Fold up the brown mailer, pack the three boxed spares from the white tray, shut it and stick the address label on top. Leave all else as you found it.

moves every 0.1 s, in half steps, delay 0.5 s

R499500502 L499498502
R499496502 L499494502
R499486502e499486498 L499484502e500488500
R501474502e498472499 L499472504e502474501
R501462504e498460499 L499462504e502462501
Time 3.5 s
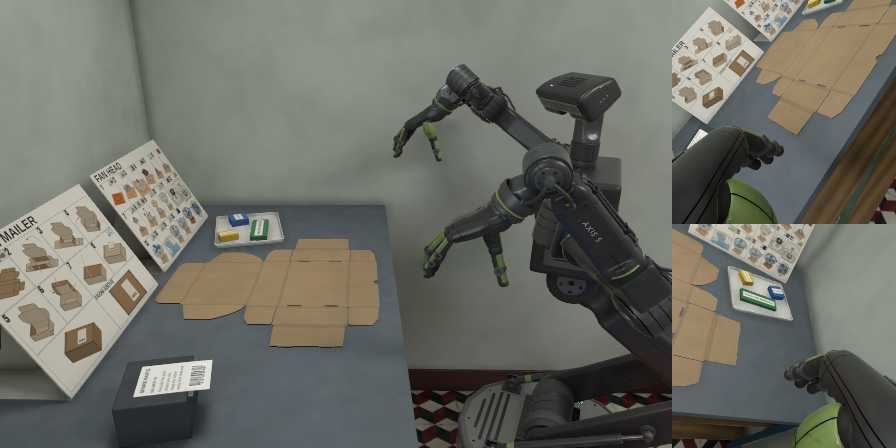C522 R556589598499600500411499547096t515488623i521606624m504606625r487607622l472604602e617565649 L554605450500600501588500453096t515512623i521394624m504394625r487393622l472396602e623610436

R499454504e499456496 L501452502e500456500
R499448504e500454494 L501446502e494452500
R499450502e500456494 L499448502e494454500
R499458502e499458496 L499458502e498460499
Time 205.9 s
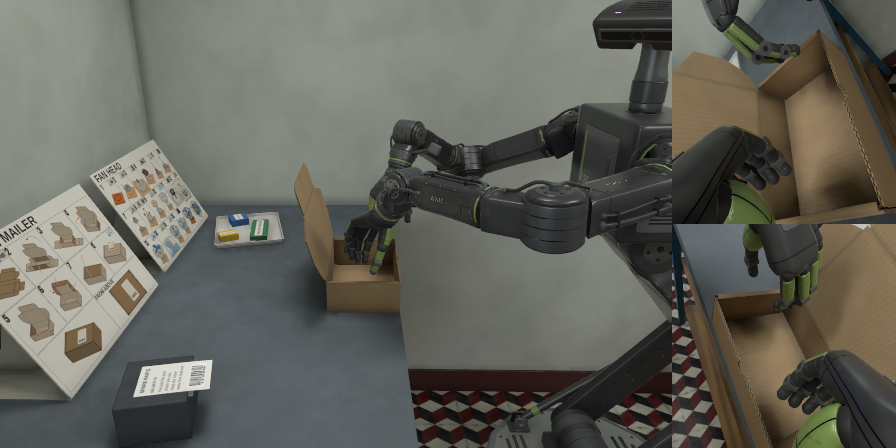C522 R537619555521598501420519444050t515514624i521579625m504580625r487580622l472582609e596599616 L515626509474596487528494404050t515486624i521421625m504421625r488420621l473418609e580572435

R504468501e502462499 L504468501e499464504
R504484501e502478501 L502482499e499480504
hold
L504500499
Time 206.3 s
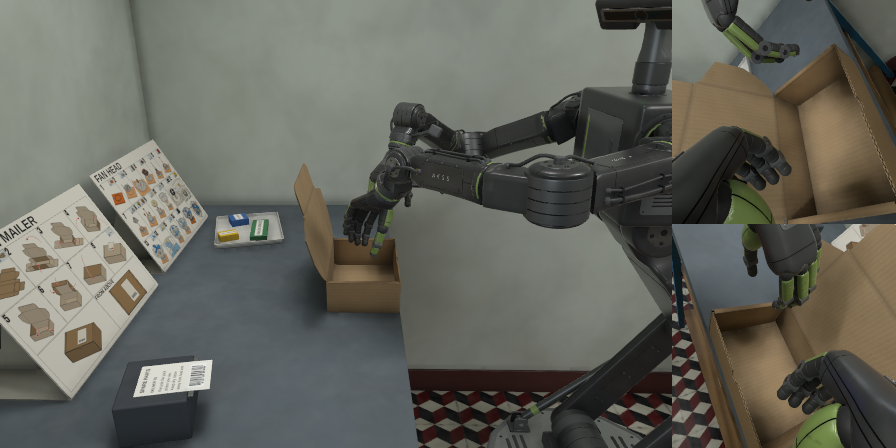C522 R537608555521598501420518444050t515514624i521579625m504580625r487580622l472582609e596589616 L515614509474596487528494404050t515486624i521421625m504421625r488420621l473418609e580562435

hold
hold
hold
B501498504
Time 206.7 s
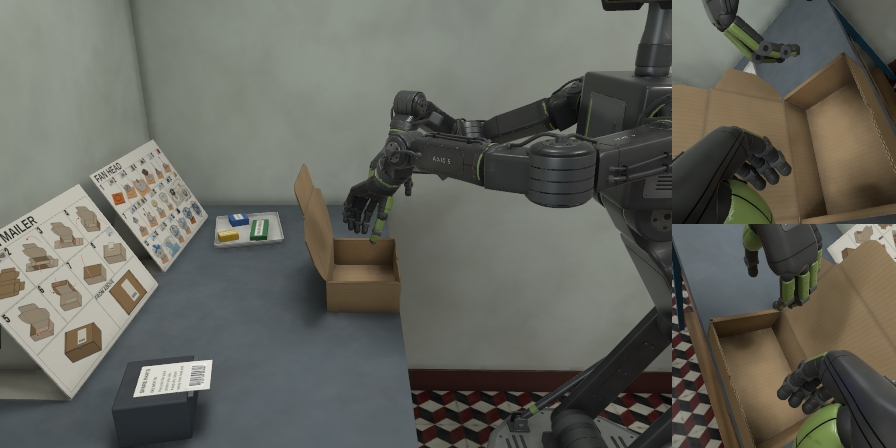C522 R537604555522598501420519444050t515514624i521579625m504580625r487580622l472582609e596584616 L515611509474596487528494404050t515486624i521421625m504421625r488420621l473418609e580557435

B503493513
B505486525
B508480536
R500498506 B510475545
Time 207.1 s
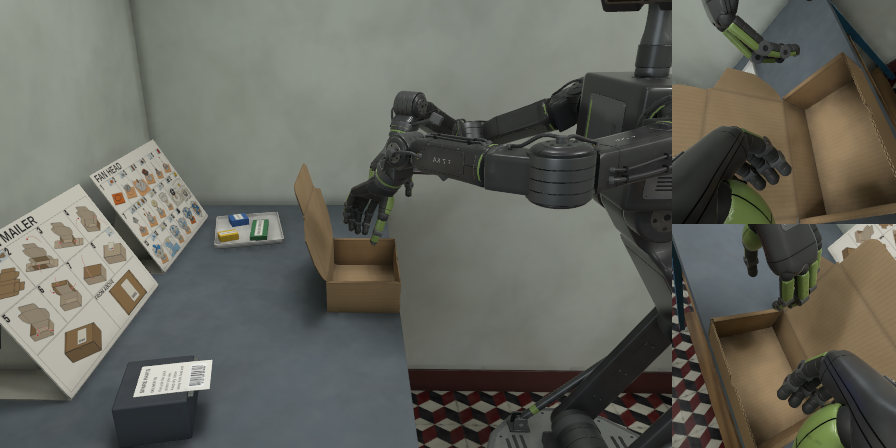C522 R537604555521598501420518444050t515514624i521579625m504580625r487580622l472582609e596584616 L516610509474596487528494404050t515486624i521421625m504421625r488420621l473418609e580557435

B513470553
B515466561
B516463568
B517460573
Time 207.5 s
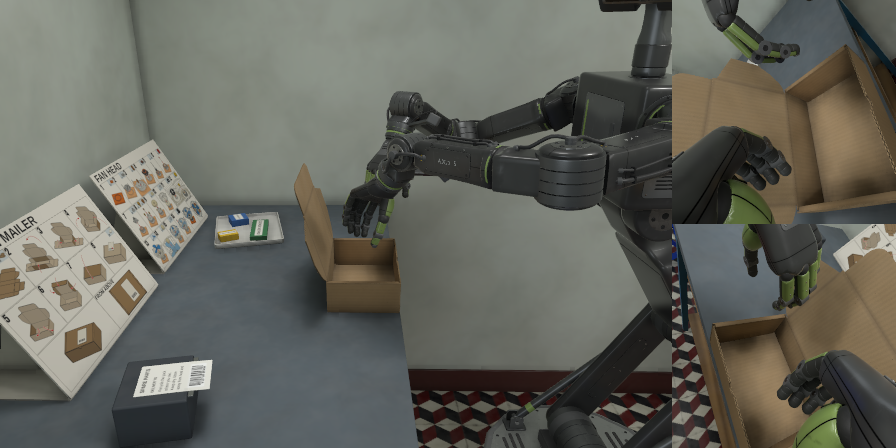C522 R533604551521598503424518438050t515514624i521579625m504580625r487580622l472582609e588584617 L515610504475596485535494406050t515486624i521421625m504421625r488420621l473418609e585557435

B518459576
B519458577
B519458577
B519459575
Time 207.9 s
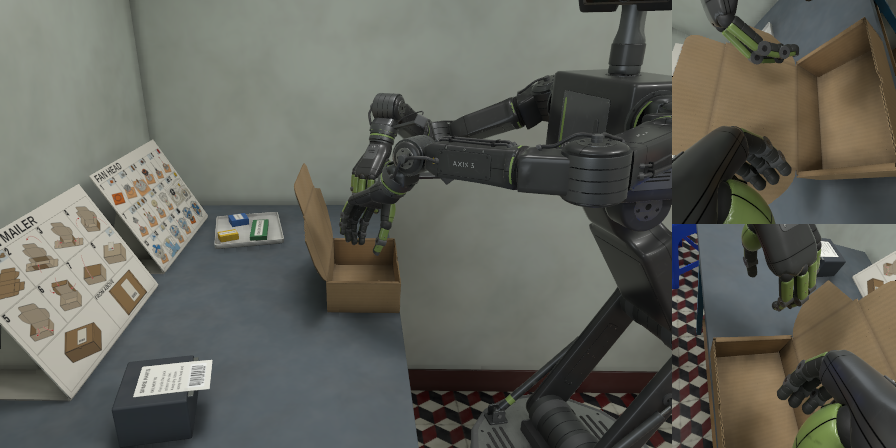C522 R524604542520598507436518425050t515514624i521579625m504580625r487580622l472582609e566584616 L515610492478596481551494414050t515486624i521421625m504421625r488420621l473418609e596557436

B518461572
B516463568
B515467562
B513471554
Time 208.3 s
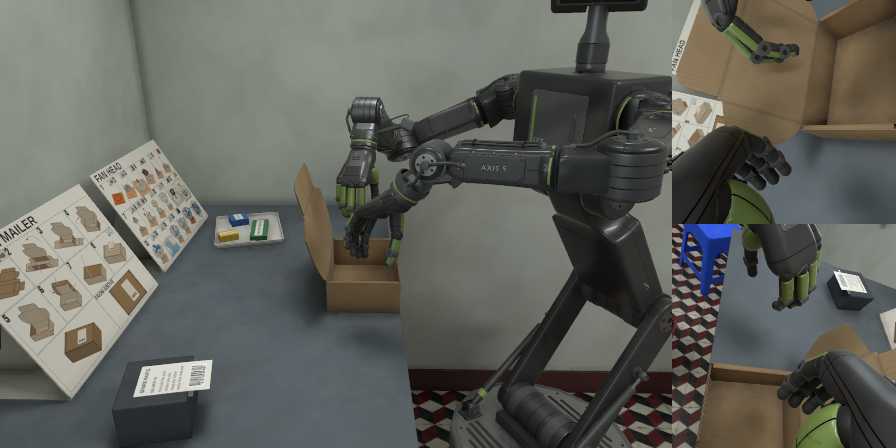C522 R516604527518598511456518412050t515514624i521579625m504580625r487580622l472582609e539584608 L518610476484596476570494429050t515486624i521421625m504421625r488420621l473418609e611557441

B510475544
B507481535
B505487525
B503492513
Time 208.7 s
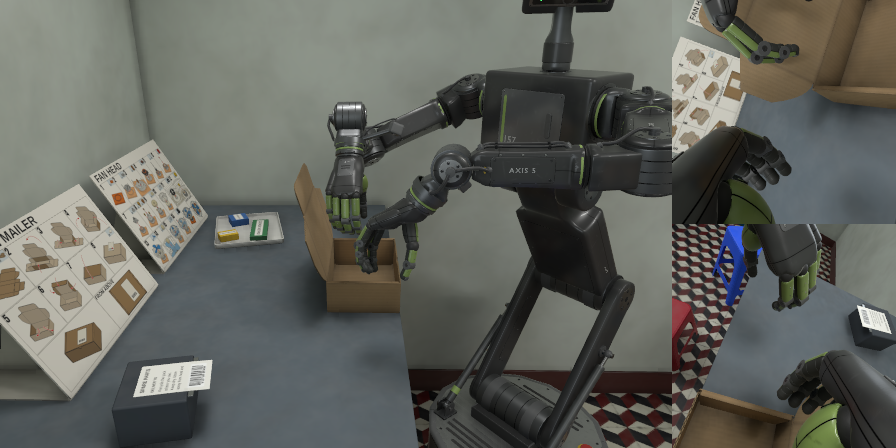C522 R511604512516598515475518405050t515514624i521579625m504580625r487580622l472582609e517584597 L524610463489596473583494445050t515486624i521421625m504421625r488420621l473418609e622557448

hold
L502498501
hold
hold
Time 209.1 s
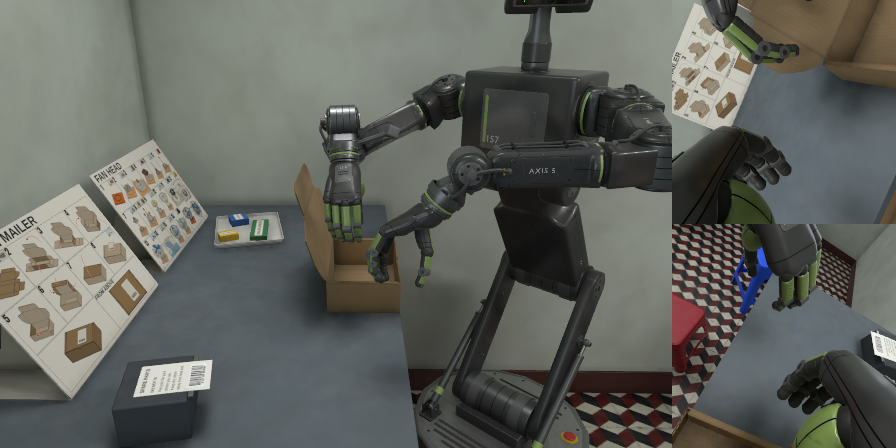C522 R510604504514598516486518403050t515514624i521579625m504580625r487580622l472582609e507584588 L529610457492596472589494455050t515486624i521421625m504421625r488420621l473418609e628557452

hold
hold
R507504548507512496500t500490500i500511500m500510500r500510500l501508500
R513512593517526490500
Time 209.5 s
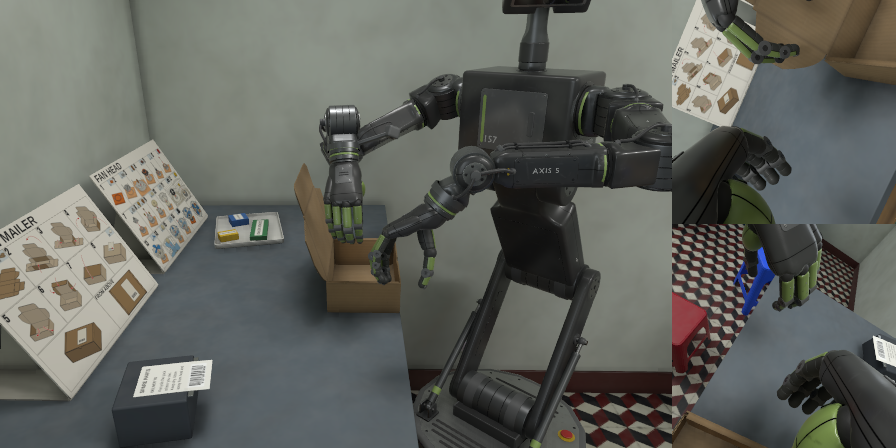C522 R510604503513598517486518403050t515514624i521579625m504580625r487580622l472582609e506584588 L529610456492596472589494455050t515486624i521421625m504421625r488420621l473418609e628557453

R516514611520530489500t500491500
R516514611520530489500l500503499
R514516610522530490500r500501500
R515516608522530490500e497488584
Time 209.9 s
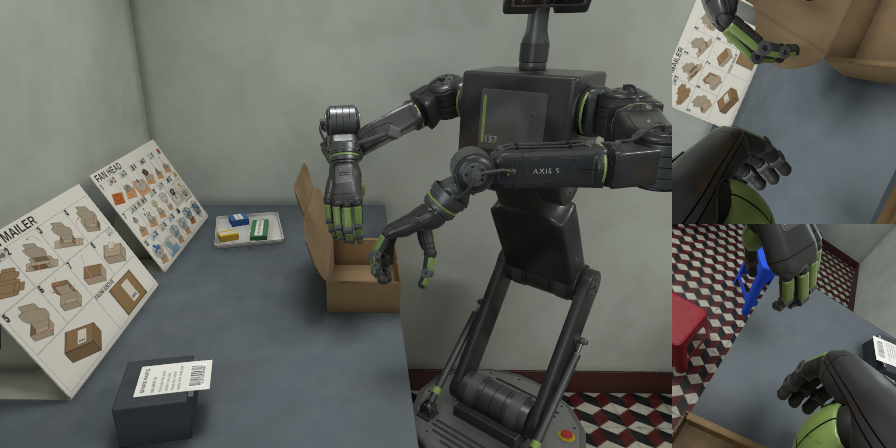C522 R511605507515597518483521404054t515513624i521582625m504582625r487582622l472584610e505584591 L529611456492596472589494455050t515486624i521421625m504421625r488420621l473418609e627557453

R517514609522530488500e496470588
R517514609522530488500
R516514611522530490500
R516516611522530490500
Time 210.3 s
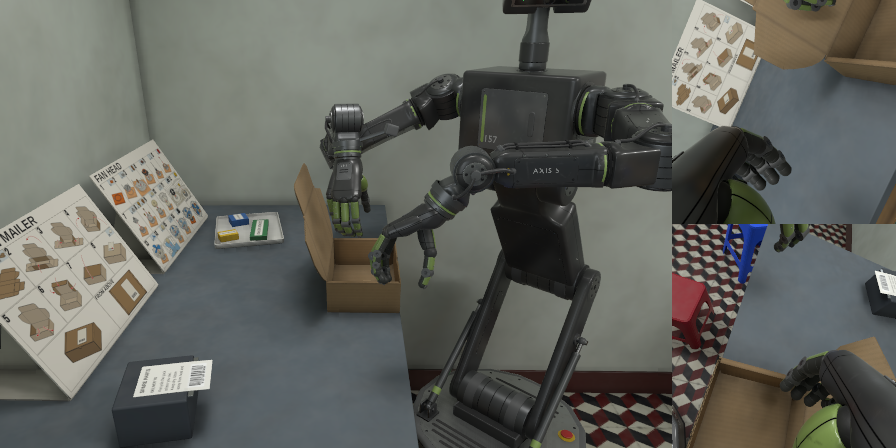C522 R514608531528592527464536414071t515504624i521590625m504589625r487590622l473591609e504587609 L529610456492596472589494455050t515486624i521421625m504421625r488420621l473418609e628557453

R515516608520528487500
R515514608520528487500
R513514608522530490500
R507516608521532491500
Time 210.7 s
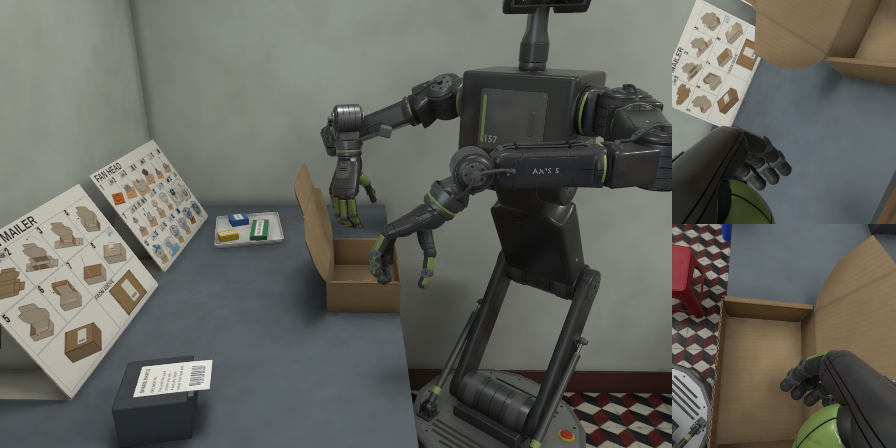C522 R518612555542585533450552431071t515503624i521590625m504589625r487590622l473592608e505581630 L529610456492596472589494455050t515486624i521421625m504421625r488420621l473418609e627557453

R486518602516530496500
R457520592510530503500
R428520569503526511500
R410518545499520518500
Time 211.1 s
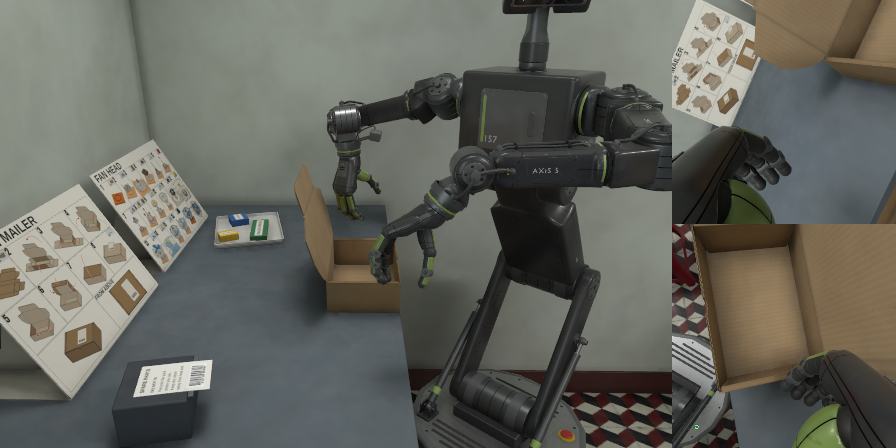C522 R521615579557575534442566452071t515503624i521590625m504589625r487590622l473592608e512569652 L529610456492596472589494455050t515486624i521421625m504421625r488420621l473418609e627557453

R402516530496516522500
R400516524494514521500
R398516523493514523500
R400516522493514525500
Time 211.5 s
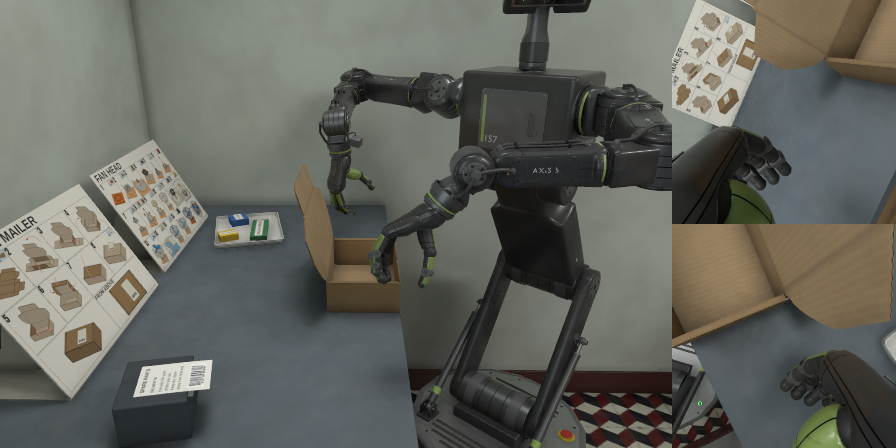C522 R512620599563574526432568471071t515503624i521590625m504589625r487590622l473592608e521546664 L529610457492596472589494455050t515486624i521421625m504421625r488420621l473418609e627557453

R401514526492512527500
R404514531494512529500
R406512540495512532500
R410512547495512534500
